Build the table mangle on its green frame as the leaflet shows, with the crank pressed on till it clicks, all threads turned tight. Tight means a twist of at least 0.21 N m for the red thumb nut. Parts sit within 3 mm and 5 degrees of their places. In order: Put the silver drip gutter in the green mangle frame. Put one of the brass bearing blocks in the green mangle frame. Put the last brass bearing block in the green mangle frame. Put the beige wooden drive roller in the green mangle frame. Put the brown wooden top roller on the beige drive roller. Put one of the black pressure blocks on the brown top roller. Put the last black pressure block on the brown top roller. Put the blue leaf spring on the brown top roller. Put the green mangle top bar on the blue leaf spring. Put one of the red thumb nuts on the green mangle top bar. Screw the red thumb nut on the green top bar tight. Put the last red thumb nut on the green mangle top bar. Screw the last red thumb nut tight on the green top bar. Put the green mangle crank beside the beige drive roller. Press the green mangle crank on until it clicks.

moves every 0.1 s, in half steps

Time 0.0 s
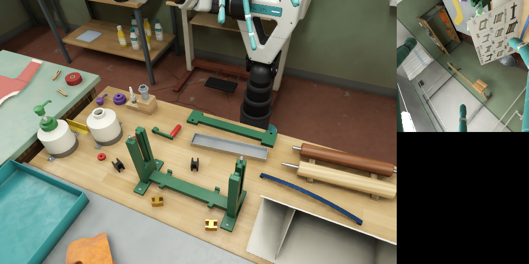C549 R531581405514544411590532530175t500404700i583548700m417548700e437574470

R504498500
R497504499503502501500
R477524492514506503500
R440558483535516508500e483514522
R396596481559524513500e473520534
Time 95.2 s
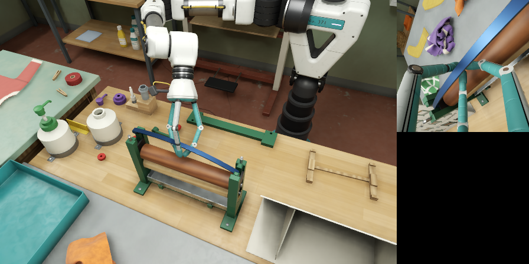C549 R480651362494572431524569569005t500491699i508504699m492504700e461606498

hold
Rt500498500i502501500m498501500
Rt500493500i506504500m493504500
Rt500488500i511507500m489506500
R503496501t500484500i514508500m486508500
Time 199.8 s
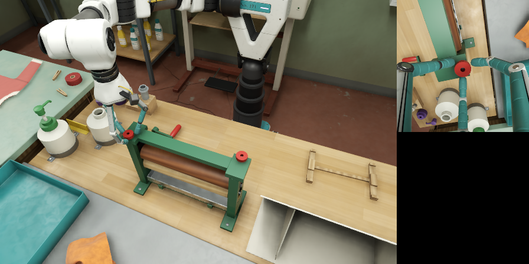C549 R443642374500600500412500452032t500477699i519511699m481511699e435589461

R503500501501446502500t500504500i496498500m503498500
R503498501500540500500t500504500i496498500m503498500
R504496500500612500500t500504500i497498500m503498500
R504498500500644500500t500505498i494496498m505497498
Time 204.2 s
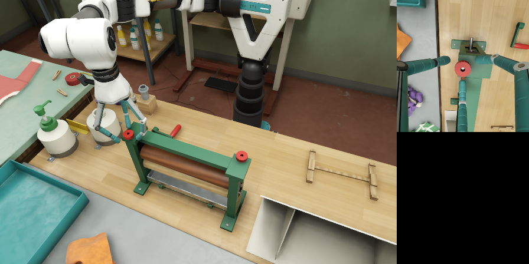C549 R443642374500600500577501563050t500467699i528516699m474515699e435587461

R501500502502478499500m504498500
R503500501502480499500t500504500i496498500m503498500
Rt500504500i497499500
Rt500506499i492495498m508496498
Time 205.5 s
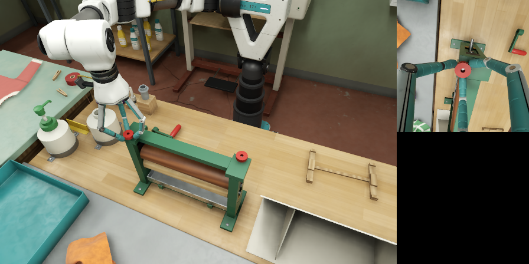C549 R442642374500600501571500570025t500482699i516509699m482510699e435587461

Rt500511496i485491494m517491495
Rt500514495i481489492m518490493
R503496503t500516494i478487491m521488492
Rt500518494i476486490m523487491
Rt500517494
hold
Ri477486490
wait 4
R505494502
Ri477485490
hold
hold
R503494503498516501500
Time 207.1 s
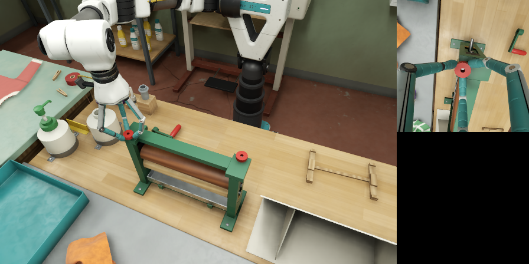C549 R442642374500600501571500570023t500482698i515508699m483509698e435587461

R503494503498532501500t500520493i474483488m526485489
R503494503500546500500t500518494i476485489m524486490
R503494503500550500500t500520493i473485488m525484489
R503494503500552500500t500523491i468484485m527481487
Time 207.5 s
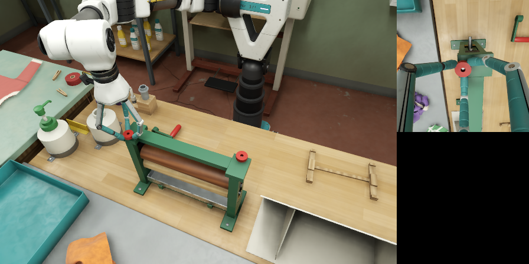C549 R443642374500600500586500551023t500482698i518505699m487512698e435587461

R501494504500554500500t500526490i463484483m528477485
R502494506500554500500i462487483m526475486
R503494503500554500500i463489483m526473484
R504494500500552500500i465491484m526470484
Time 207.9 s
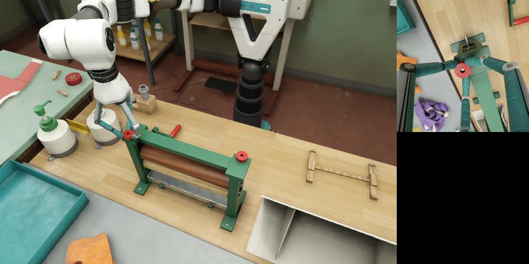C549 R442642374500600500597500523022t500483698i516501698m488515698e434587462

R504494500500552500500t501524491i465494485m524468484
R504494500500554500500i465497486m521466485
R504494500500552500500t501523492i464499486m519463485
R504494499500542500500t501523491i465502487m518461484
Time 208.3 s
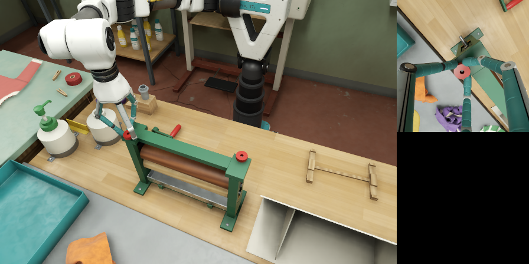C549 R443642375501600500600499494020t500483698i513497697m489517698e434587462

R502494495500532500500t501522492i468506489m516459485
R502494495499524503500t501520493i470509490m515460486e505492496
R504494494499520503500t501520493i470511490m514460486
R505494496498518501500t501519494i470512491m512461487
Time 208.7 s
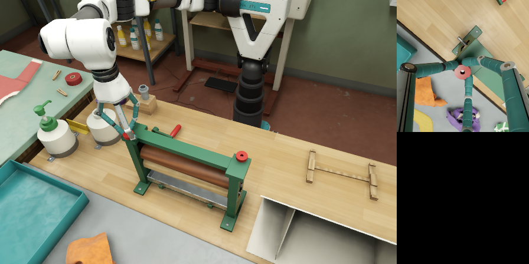C549 R442642375500600501598500480020t500484697i513497697m491519698e435587462

R504498500500500500500t501518494i471512491m511461488
Rt501518494
Rt501517494m511461488
Rt501518494
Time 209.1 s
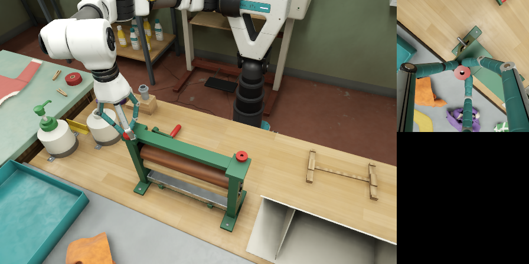C549 R442642375500600501598500482020t500484697i512497697m491519698e434586462

Rt501518494
Rt501516495i477506492m515468489
R503494497t501507498i489504497m508489497
R504492499t500499500i500501500m500500501
R504492499i501501500m499500500
Rt500498500i500502500m497499500
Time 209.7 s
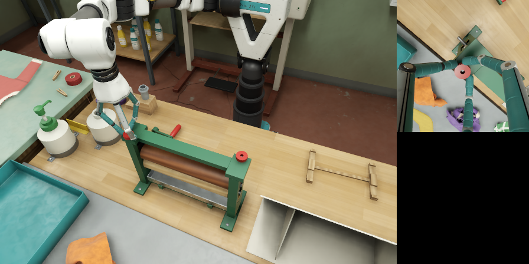C549 R442642375500600501598500482025t500482698i515497697m490521698e434586462

R504494500t500498500i500503500m497500500
Rt500497500i501504500m496501500
Rt500489501i511514501m488500501
Rt500488501i516517501m487498501
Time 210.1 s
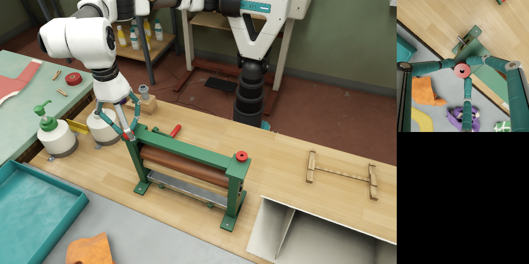C549 R443641375500600501598500482039t500474698i522507698m481520699e435586462

Rt500492501i511514502m489496501
Rt500497501i503506501m494497500
Rm497498500
Ri498500500
R503498501
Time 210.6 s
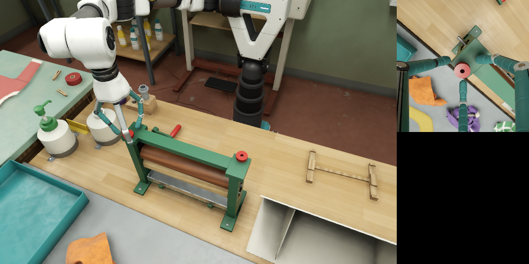C549 R443642375500600501598500482051t500468700i528516699m473516699e435586462

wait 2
R504500499500464500500t500504500i497498500m503498500
R504500494498428501500t500505500i496498500m504497500
R504500494498400501500t500505500i496498500
R503498497498390501500t500503499i497498499m503498499
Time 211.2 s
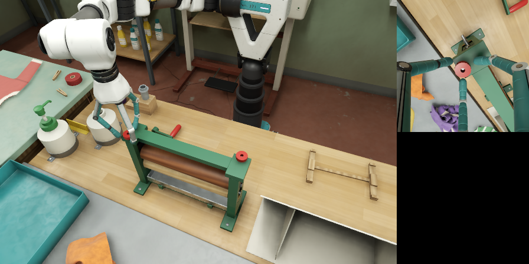C549 R442642374500600500599500512042t500473700i524514699m476514699e435587462

R504498500500388500500t500511497i487492496m513492496
R503498503500394500500t500502500i498499500m502499500
R503500503500424500500t500507498i491495498m509495498
R503500501500458500500t500494501i505503502m495504502
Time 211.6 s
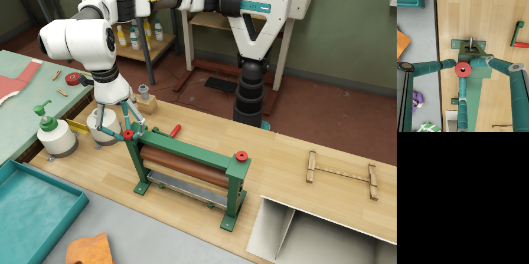C549 R443642374500600500579500562030t500479698i519511698m482510698e435587461

hold
R503498501t500494502i506503502m494504502
Rt500499501m498501501
Ri501500500
Rt500505500i495497500m505497500
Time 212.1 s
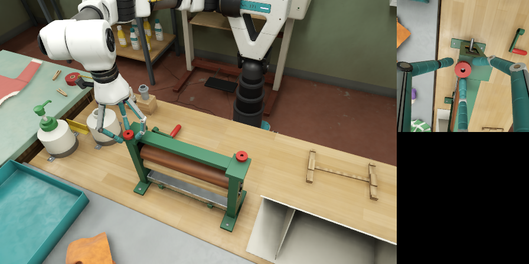C549 R443642374500600500571500571040t500474700i523513700m477513700e435587461

Rt500505500i495497500
Rt500505500m505497500
Rt500505500i495497500m505497500
Rt500507498i491495497m509495497
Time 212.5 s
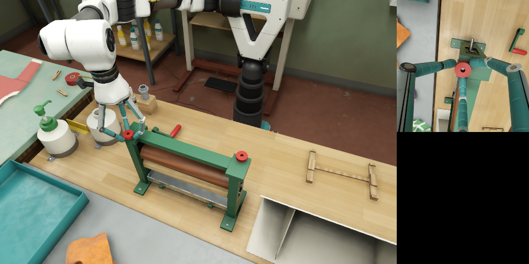C549 R443642374500600500571500570028t500480700i518510700m482510700e435587461

Rt500516494i480489492m520488492
Rt500522491i473484487m528484487
Rt500520493i475485489m526485489
Rt500520493i473484488m528484488
Rt500522492i471483487m530483486
Ri470483486m531482486
Rt500523492i470482486
Rt500523491i469482485m531482485
Rm532481484
hold
hold
Rt500524491i467481484m533481484
R505494502t500525491i467480484
Rm534480483
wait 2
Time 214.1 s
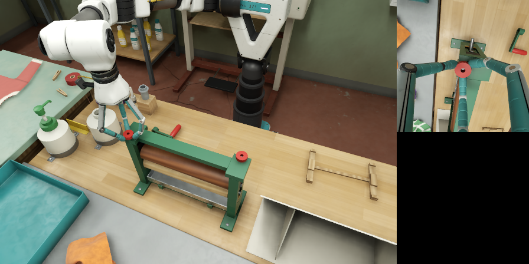C549 R443642374500600500571500570022t500483698i515509699m484509699e435587461

R505494502501516502500t500524491i468481484m533481484
R505494502501532502500
R505494502500546500500
R503494503498552501500
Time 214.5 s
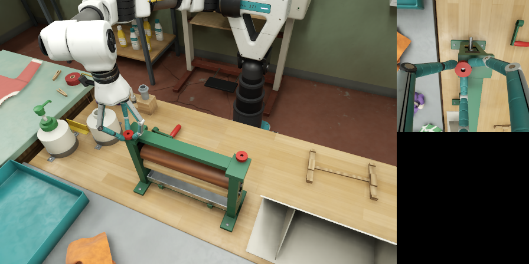C549 R443642374500600500582500557023t500482698i518506699m487511699e435587461

R503494503498552501500i465485484m529478485
R503494503500554500500i464487484m527477485
R501494504500554500500i462490484m525475485
R502494506500552500500i461492485m523473486
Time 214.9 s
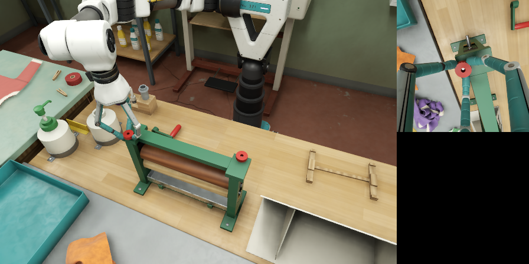C549 R442642374500600500595500530022t500483698i517503698m489514699e435587461

R505494502500542500500t500523491i463494485m523470485
R504494500500532500500t500523492i464497486m522468485
R504494499500524500500t500522492i465499487m520467485
R504494500500520500500i465501487m519465485
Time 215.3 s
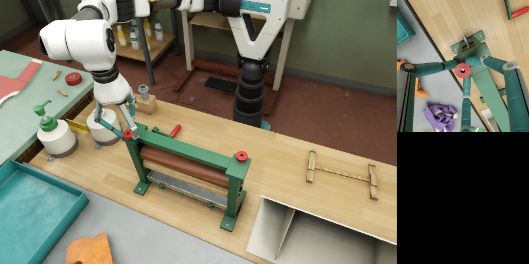C549 R442642374500600500599500513022t500483698i517501698m489516699e435587462

R506494500500518500500t501521493i465503488m517464486
R504498500500496500500t501521493i465505488m516462486
Rt501521493i465506488
Rt501521493i465507488
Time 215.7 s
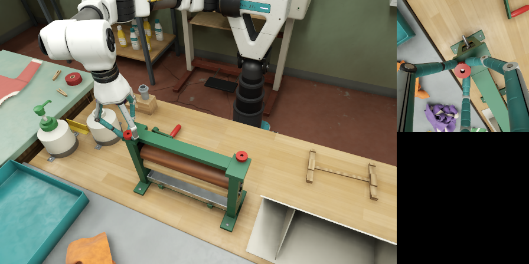C549 R442642374500600500599500513022t500483698i516502698m488515699e435587462

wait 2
R504496499t501514496i478500493m515477492
R504494499t500503499i495501499m503494499
Rt500499500i501500500m499500500
Rt500499500i501501500m498500500
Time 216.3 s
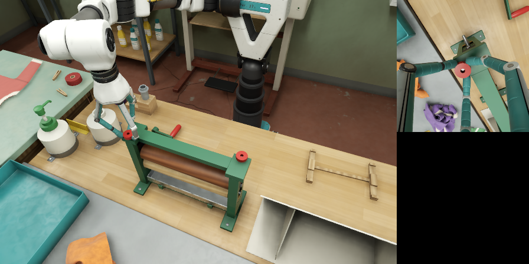C549 R442642374500600500599500514024t500482698i517502699m488516699e435587461

Rt500498500i500502500m497500500
Rt500498500i500502500
Rt500493500i505507500m493501500
Ri506510500m493499500
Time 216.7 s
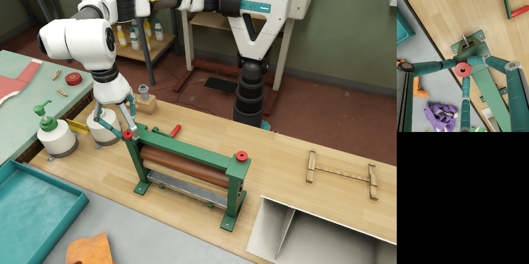C549 R443642374500600500599500513032t500477699i520506699m483517699e435587461

Rt500496501i504508500m494498500
Rm497498500
R501500502
Ri499500500m499499500
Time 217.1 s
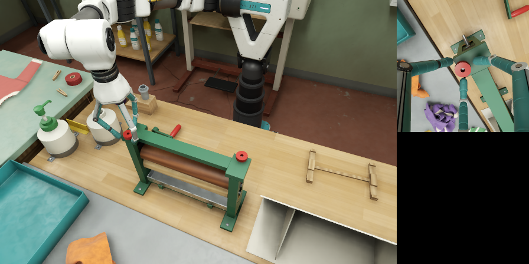C549 R443642374500600500599500513041t500473700i524513699m477515700e435587461

hold
Rt500499500
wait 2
R505486502
R507474506498502501500
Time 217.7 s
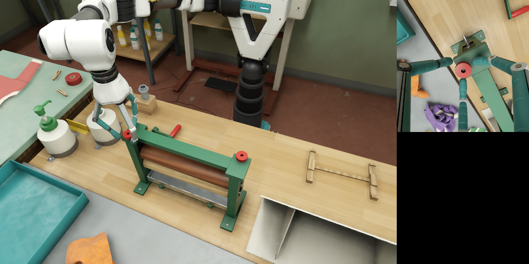C549 R442642374500600500599500513042t500472700i524513699m477514700e435587461

R513464523491506504500
R522464545481510507500
R531478574471514509500
R541498596466518511500i501501501m499500500
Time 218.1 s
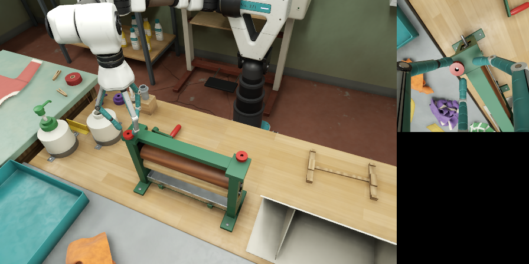C549 R445637379496600492600504508042t500472700i524513699m477514700e428585470

R551516609461522511500t500499500
R556528618461524509500i501501500
R558544617465526505500
R554564606473526502500
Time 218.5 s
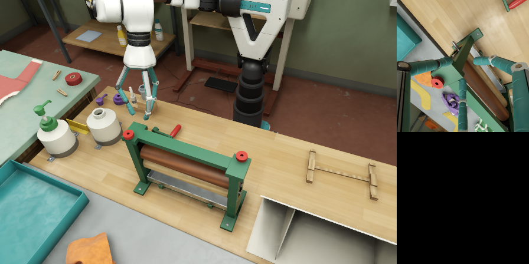C549 R452641396488595470599511493044t500471700i525514699m476514700e416588492

R546584592485526495500e472536573
R540602575500526489500e479540547
R534610566512526482500e487542527
R531614563522528479500
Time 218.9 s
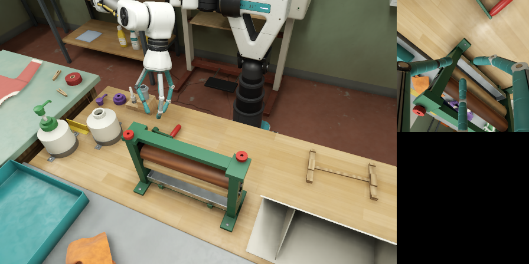C549 R458657409487594468597506478044t500471700i525514699m476514700e413594501

R528614562526528477500
R528614562525526475500
R528614562519526478500
R528612562510526481500
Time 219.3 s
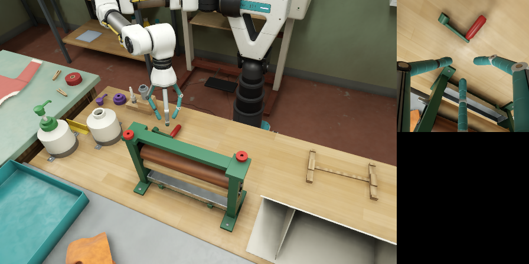C549 R462674419495598481594498465044t500471700i525514699m476514700e411603503

R524596555503522486500e491542542
R519572544498516490500
R513544527498510494500
R510522513499506496500
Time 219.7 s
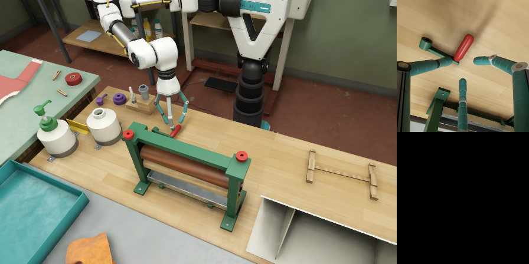C549 R466689428500599483588492454044t500471700i525514699m476514700e410608508

hold
hold
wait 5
R502496499
hold
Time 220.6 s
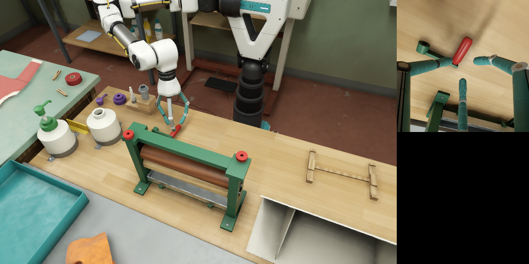C549 R467691428501599483587491452044t500471700i525514699m476514700e410609509

hold
hold
R503508501
R501520502500498500500
R501538502
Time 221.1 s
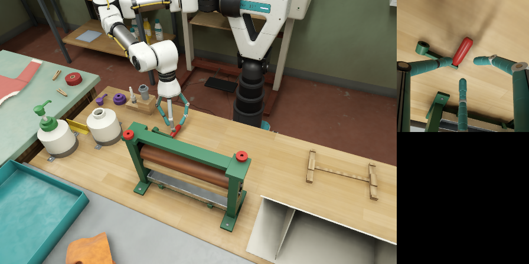C549 R467693428501599483588491452044t500471700i525514699m476514700e410610509

R499548503
R501554502
R501552502
R503540501
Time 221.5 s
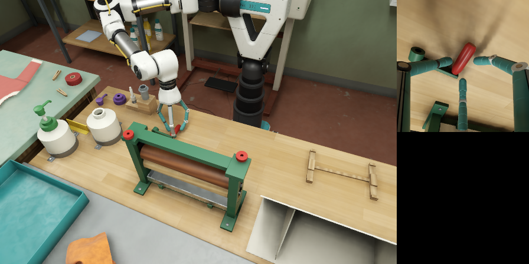C549 R466702429501599483588491453044t500471700i525514699m476514700e410613508

R503526501t500503500i498499500m503499500
R503512501t500509500i493496500m508496500
R503506501t500512500i490494500m511494500
Rt500512500i490494500m510494500
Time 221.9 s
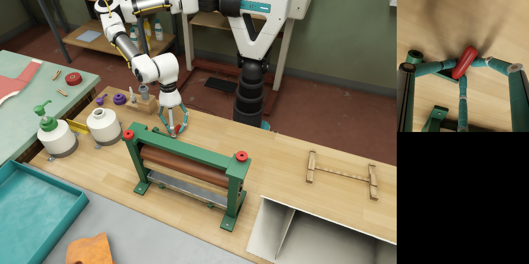C549 R466704429501599483588491453027t500480700i518511700m484510700e410615508

Rt500499500i501500500m501499500
Rt500510496i489493495m512491494
Rt500521492i476485489m525483488
Rt500530488i468480484m534478482
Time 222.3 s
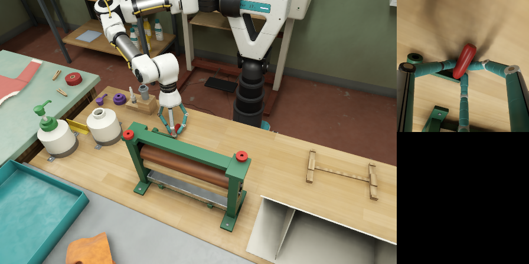C549 R466705429501599483588491453019t500481699i510509697m489510698e410615508

Rt500530488i477482487m529477484
Rt500528490i483481490m520476487
R504500500i484479490m515475489
Rt500528490i485479490m514474489
hold
R504498500i486479491m513473489
R504494500
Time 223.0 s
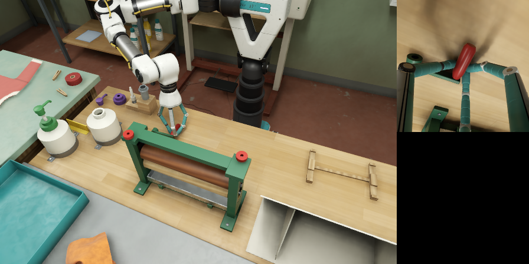C549 R466705429501599483588491453013t500481698i506508696m496509696e410615508

R503488501500498500500t500529489i488479491m512473489
R502480499t500526491i492481494m507475492
R494474496497490503500t500521493i500485497m500478495
R484474487490476508500t500522493m500479496e498484518
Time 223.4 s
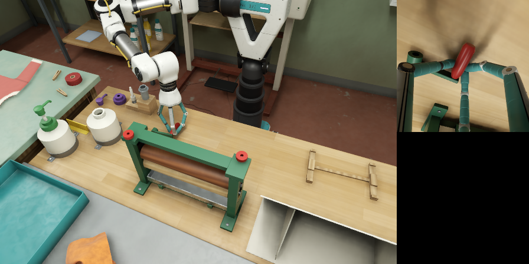C549 R466702428501599483588491454012t500478699i506506696m495506696e410614508

R472478479484458515500i502485498m500481496e496482527
R458482469477444524500t500527491
R451486463474434532500t500530489i500484497m504480495
R446488461473428536500t500532488i496482495m506478493
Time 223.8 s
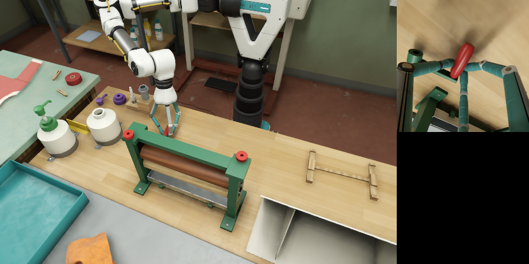C549 R459700423496596472598498481012t500477699i506505696m495505696e410612513

R444490460473428541500t500534487i494480493m509476491
R444490460474428544500i495480494m508476492
R443492458475430546500m507476492e498492539
R445490457476432550500i497480494
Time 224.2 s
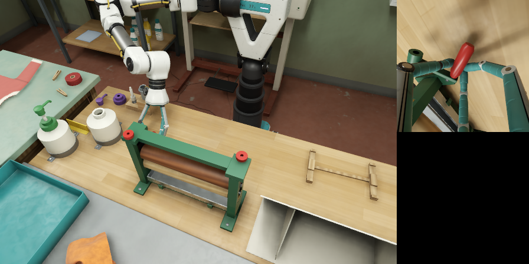C549 R449698415490589455595522521011t500477699i506504695m495505696e409611519

R445490457478434554500
R445492459479436557500
R445492459482438558500
R448492460484442558500
